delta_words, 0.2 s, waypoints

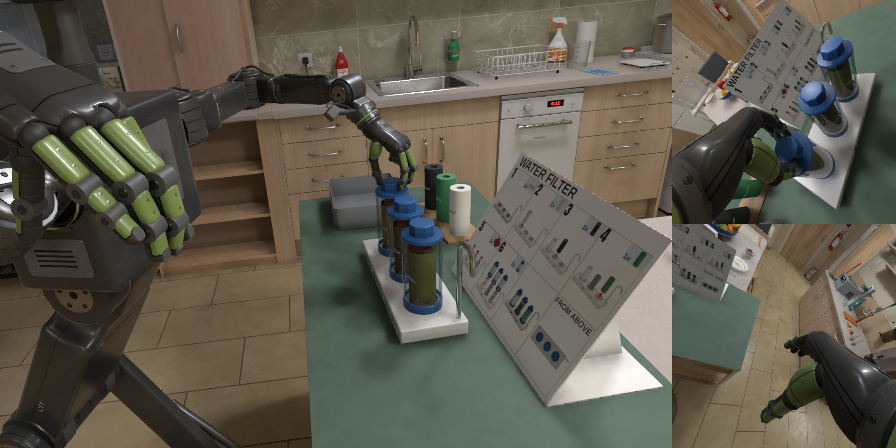R -178 133 309, 0 100 0, 98 0 -19, 96, tips 15 -12 123, 21 106 124, 4 106 125, -13 107 122, -28 104 102. L 91 385 1032, 1 100 -1, -85 1 52, 39, tips 15 -19 124, 24 -72 125, 6 -73 125, -10 -42 56, -22 -42 51. Base. Camera 595, -4 42 91, 100 9 0

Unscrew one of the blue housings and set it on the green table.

R right 0 tipaway 0 L left 1 away 1 ccw 21 close 14t503477495i498514497m500513496r500498499l500500500 B500500500
